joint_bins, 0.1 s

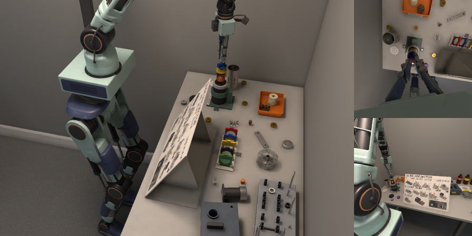R joints -4 31 32 98 -19 56 15, 474 237 251, 1 1 -100, 47 -88 0, 16. Torso joints 426. Base. Camera 697 -1123 1109, -22 71 -66, 95 30 0

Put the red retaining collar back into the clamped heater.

128 129 127 129 127 126 129 0 128 128 128 128
